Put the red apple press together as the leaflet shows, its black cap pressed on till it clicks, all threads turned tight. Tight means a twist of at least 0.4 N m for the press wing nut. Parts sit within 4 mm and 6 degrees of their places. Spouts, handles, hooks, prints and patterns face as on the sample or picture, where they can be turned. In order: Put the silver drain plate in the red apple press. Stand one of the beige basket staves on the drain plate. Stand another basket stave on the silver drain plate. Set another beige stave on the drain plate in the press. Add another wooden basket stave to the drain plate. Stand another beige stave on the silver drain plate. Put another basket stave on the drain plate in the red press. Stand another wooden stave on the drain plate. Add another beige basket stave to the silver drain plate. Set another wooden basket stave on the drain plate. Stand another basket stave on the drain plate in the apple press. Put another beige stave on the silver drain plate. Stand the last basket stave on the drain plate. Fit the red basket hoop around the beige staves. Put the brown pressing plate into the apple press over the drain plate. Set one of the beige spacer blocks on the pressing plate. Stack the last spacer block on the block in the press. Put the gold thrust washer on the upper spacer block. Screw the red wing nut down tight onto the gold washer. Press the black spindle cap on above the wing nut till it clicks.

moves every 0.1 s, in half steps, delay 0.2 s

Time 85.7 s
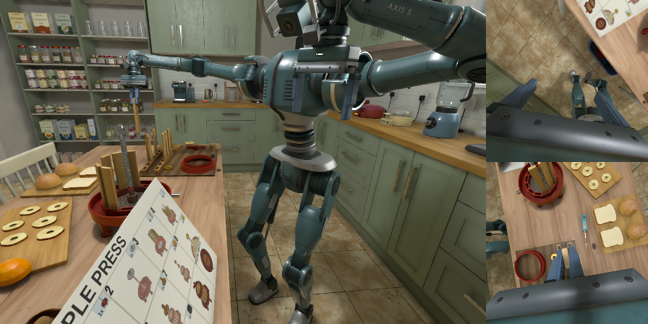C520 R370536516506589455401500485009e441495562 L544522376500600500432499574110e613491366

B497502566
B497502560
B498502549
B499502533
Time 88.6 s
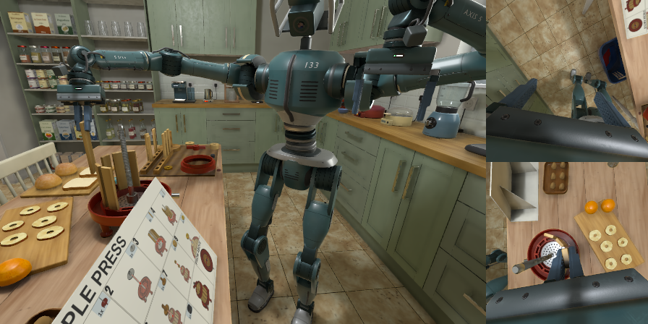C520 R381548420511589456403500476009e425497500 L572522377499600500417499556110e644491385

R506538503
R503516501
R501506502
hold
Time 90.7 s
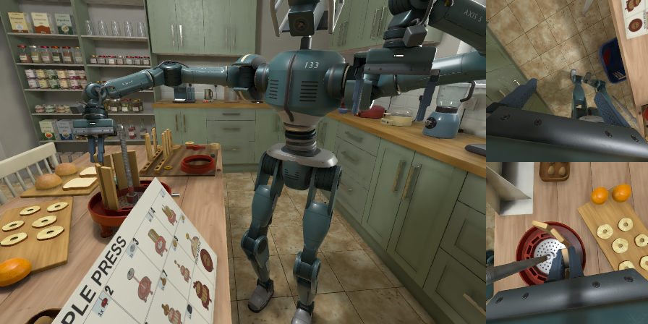C520 R383568422512588455403500476009e425504503 L572522377499600500417499556110e644491385

R500510500
R500510500
R500510500
R500512500
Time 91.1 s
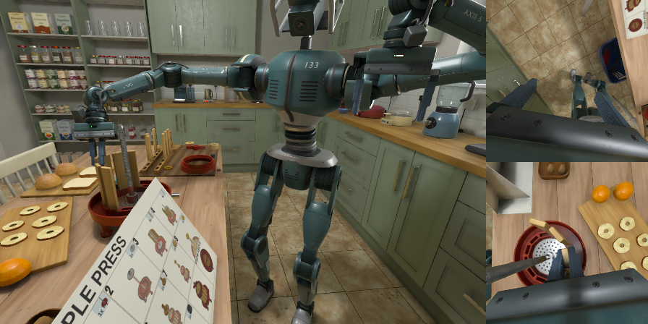C520 R383570422512588455403500476009e425505502 L572522377499600500417499556110e644491385

R500510500
R500508500
hold
hold
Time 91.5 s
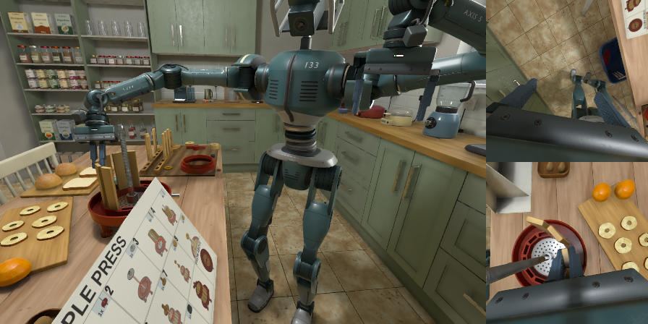C520 R383573422512588455403500476009e425506502 L572522377499600500417499556110e644491385

R500502500500498500512
hold
R500500500500500500500
hold
hold
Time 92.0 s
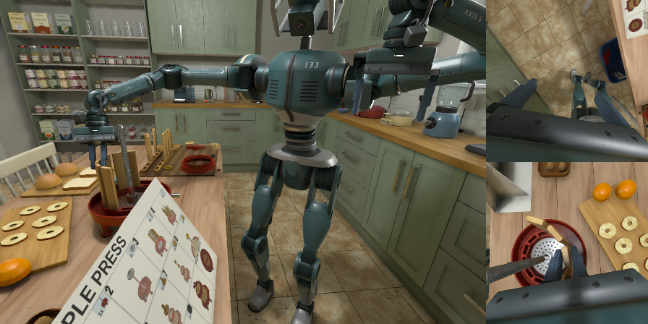C520 R383573422512588455403500475021e425506502 L572522376499600500417499556110e644491385

R500480500
R498454501
R497434518500498500500
R495430542500496500500
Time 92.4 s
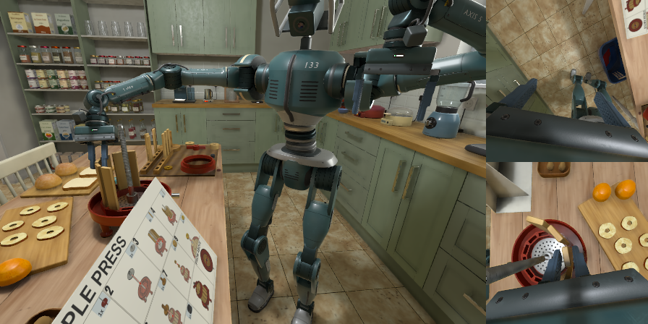C520 R383568422512588455403500475021e425504503 L572522376499600500417499556110e644491385

R488448567500494500500
R486474583500492500500e503484561
R489492572502494499500e502494547
R496498544502496499500
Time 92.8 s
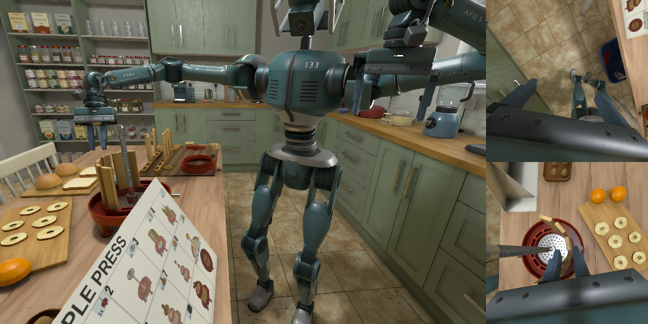C520 R382558432513589455404500472021e425499514 L572522377499600500417499556110e644491385

R498500520
R499500505
hold
R500500500
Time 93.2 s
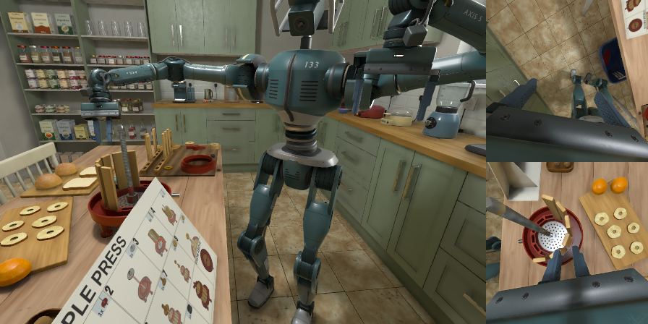C520 R380557441514589456405500469021e425499518 L572522376499600500417499556110e644491385

hold
B498497493
B493490478
B488482461
B483476447
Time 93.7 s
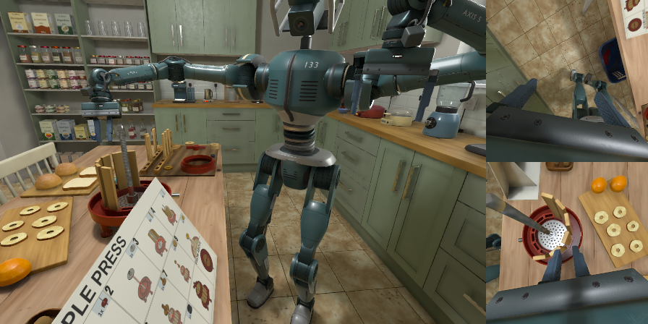C520 R379557447513589456404500472021e425499523 L569523377499600501419499558110e640491385

B479472438
B478471433
B478471434
B481474442
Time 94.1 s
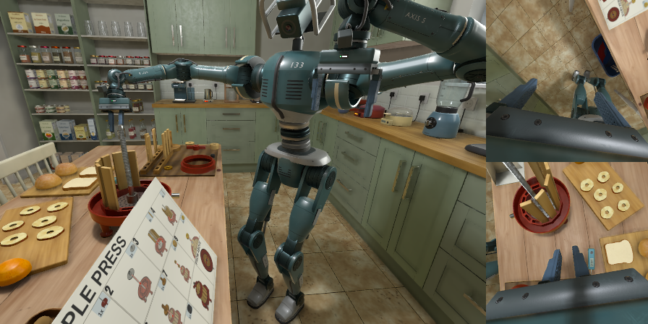C520 R370557493505589454401500489021e429499560 L545522391500600501430499572110e616491385

B485479453
B490487469
B496495486
hold
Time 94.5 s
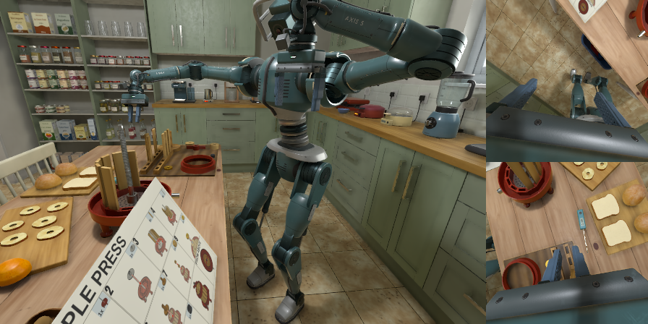C520 R369557531499589454400501504021e438499588 L527522405500600500441500581110e597491388

hold
hold
hold
hold
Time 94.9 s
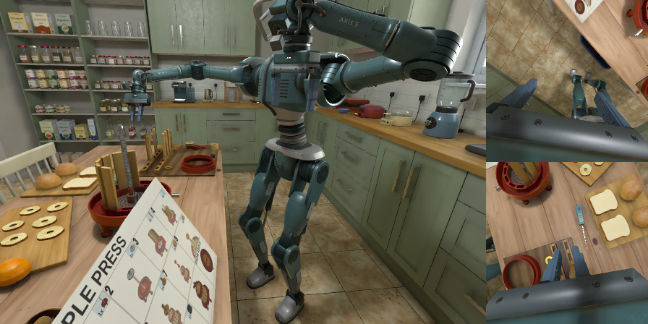C520 R369557531498589454400500504021e438499588 L527522404500600501442499581110e597491388

hold
R505514516500498500500
R508532537500496500500
R511552558500494500500
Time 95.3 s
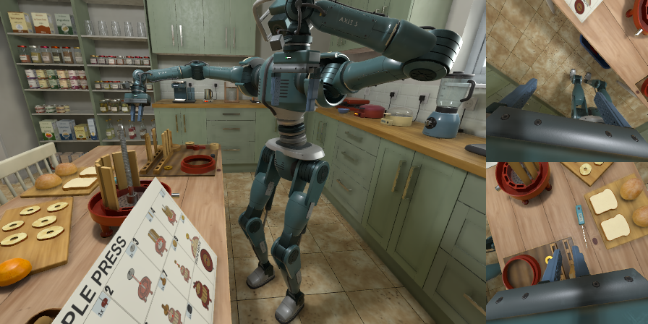C520 R370558532499589454400500504021e438500589 L527522404500600501442499581110e597491388

R514562568500492500500
R515566565502492499500
R511560551
R506544529500498500500
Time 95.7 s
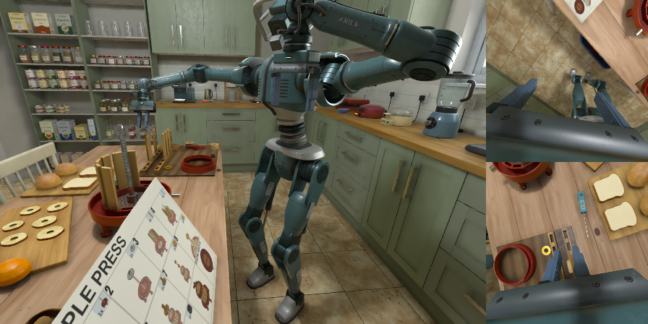C520 R372570546501589454400500498021e441505595 L527522405500600500442499581110e597491388

R504528514500498500500
R502512503
hold
hold
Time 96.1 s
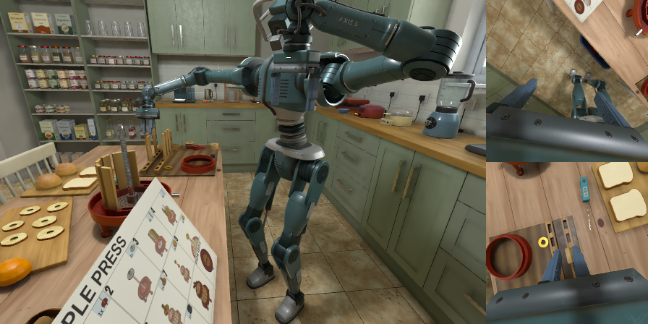C520 R373577550502589454400500497021e441507595 L527522405500600500442499581110e597491388

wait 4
R499500498
hold
hold
hold
R502518499
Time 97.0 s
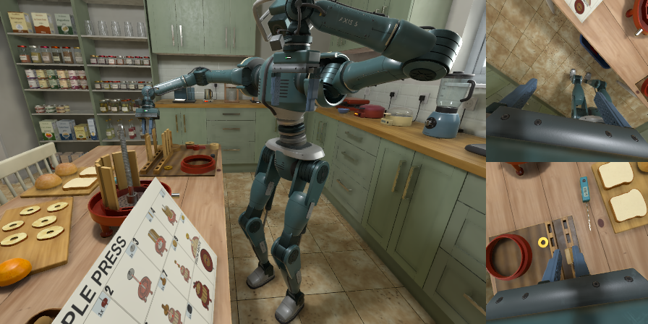C520 R373577550502589455400500497021e441507595 L527522405500600500442499581110e597491388

R502536499
R500542500
R500536500
R500524500
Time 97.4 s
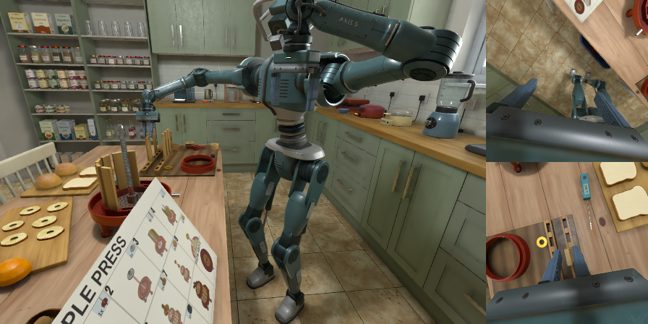C520 R373583549502589455400500497021e441509594 L527522405500600500442499581110e597491388

R500512500
hold
hold
R500500500500500500478
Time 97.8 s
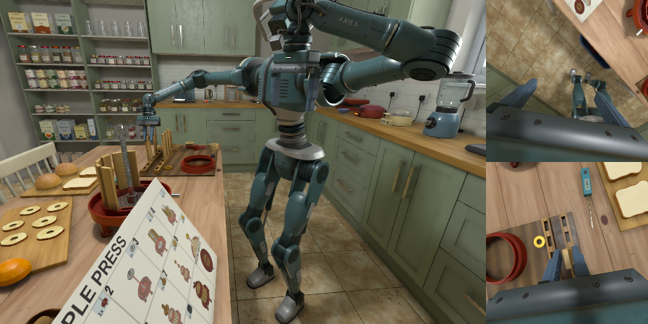C520 R373586549502589455400500497021e440510593 L527522405500600500442499581110e597491388

hold
hold
hold
hold
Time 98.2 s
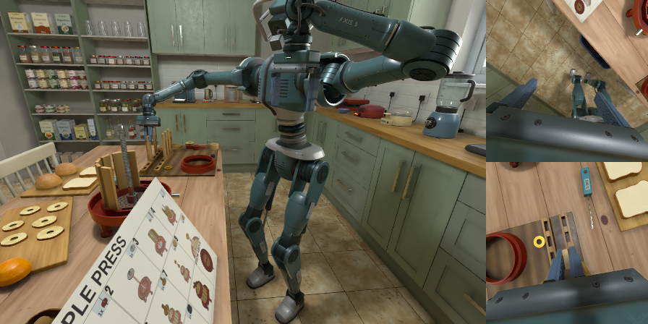C520 R373586549502589455400500497009e440510593 L527522405500600500442499581110e597491388

hold
R500474500
R501448497
R507430484500498500500
R515426466
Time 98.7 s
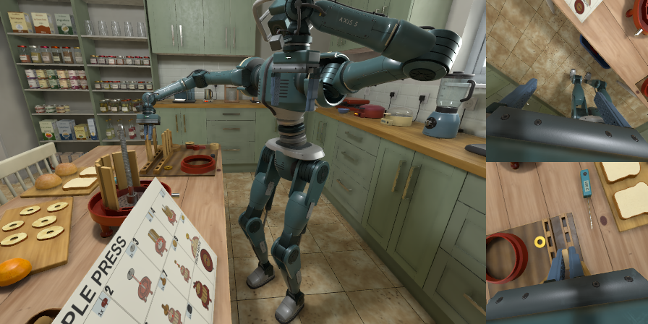C520 R373581549502589455400500497009e441508594 L527522405500600500442499581110e597491388

R533442430500496500500
R551464396500494500500e501476497
R558478378500494500500
R557480376498494501500
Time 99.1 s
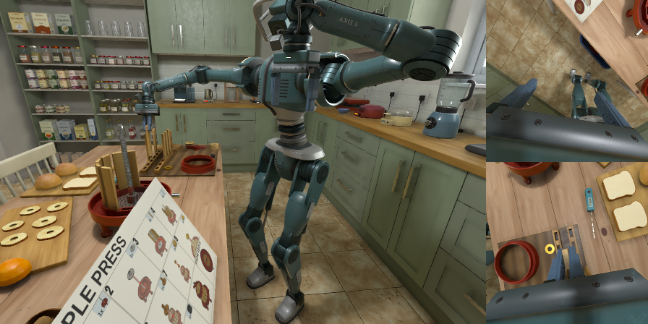C520 R380569535503589455400500494009e442503596 L527522405500600500442499581110e597491388

R558480378498492501500
R558480378499492498500
R558480378499494498500
R557480379500494500500e474476436
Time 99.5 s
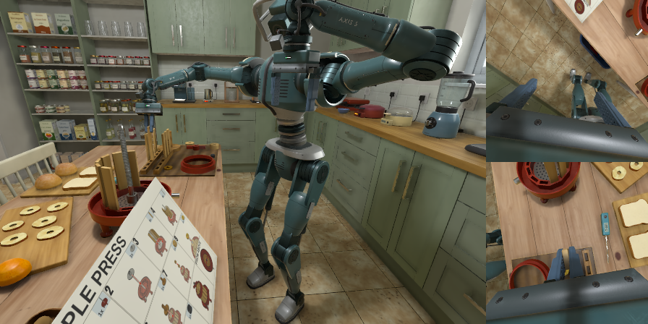C520 R392565509505589455401500489009e438500589 L527522405500600500442499581110e597491388

R558480378500494500500e474472425
R558480381500494500500
R558482381498494501500
R555480380497492499500
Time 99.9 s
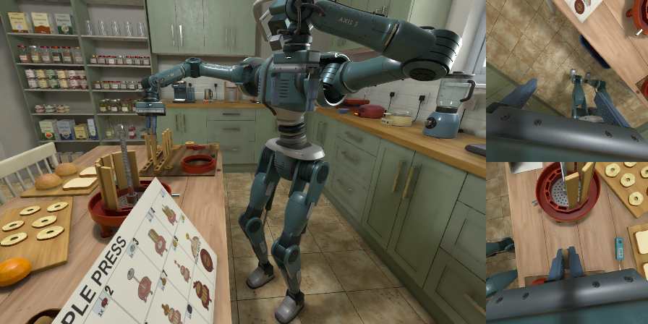C520 R405561482507590456401500485009e433495573 L527522405500600500442499581110e597491388

R557482379499492498500
R557486379500494500500
R557488379500494500500
R552490384500494500500
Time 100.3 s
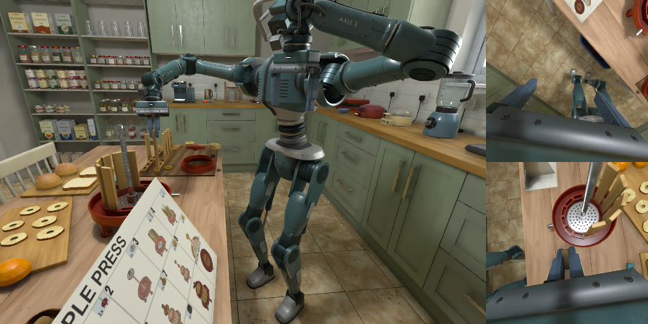C520 R417557456509589456402500480009e431492551 L527522405500600500442499581110e597491388

R534504396498494501500
R513522416
R494526450
R486522480
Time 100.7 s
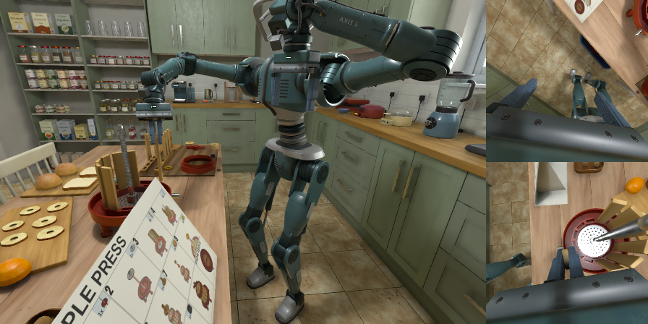C520 R426558434511589457403500476009e434495530 L527522405500600500442499581110e597491388

R487512498
hold
R498500501
hold
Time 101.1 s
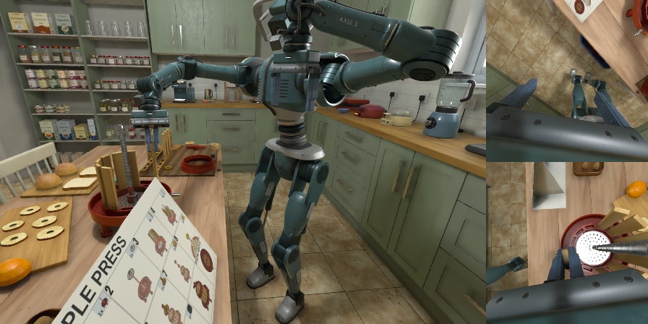C520 R424561431511589456403500476009e435497527 L527522405500600500442499581110e597491388

hold
R498502501
R497506499
R497510499502500499500
R497512499
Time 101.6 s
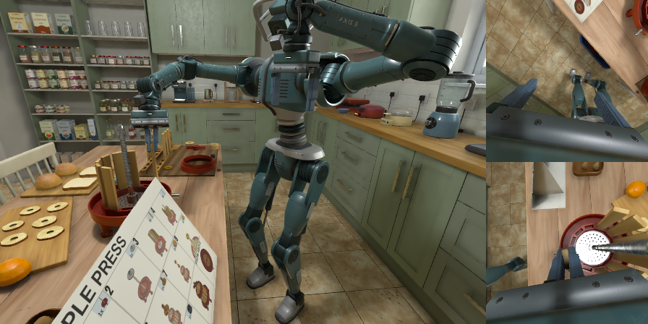C520 R423562431511589456403500476009e435498527 L527522405500600500442499581110e597491388

R497512499
R497510499
R497510499
R497510499
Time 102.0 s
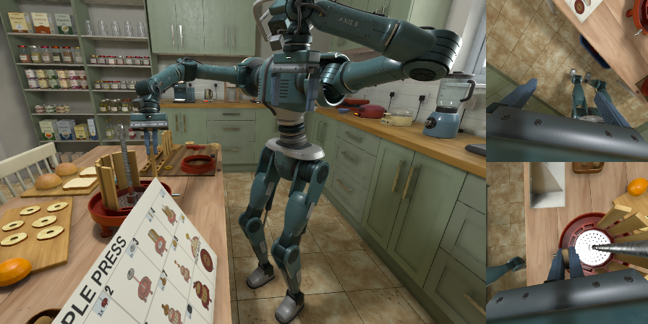C520 R423564431511589457403501476009e435499526 L527522405500600500442499581110e597491388

R499510498
R499510498
R498512501
R498512501
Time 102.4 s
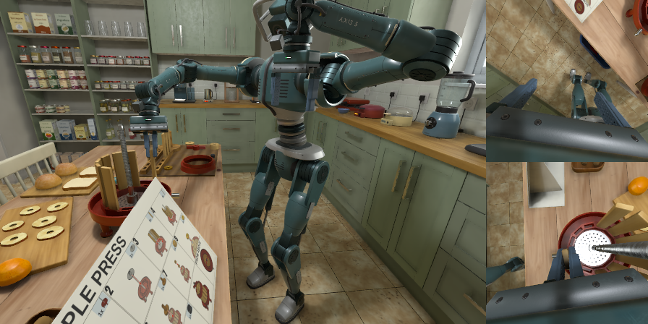C520 R423566430511589457403501476009e435501525 L527522405500600500442499581110e597491388

R500512500
R500510500
R500510500
R500510500
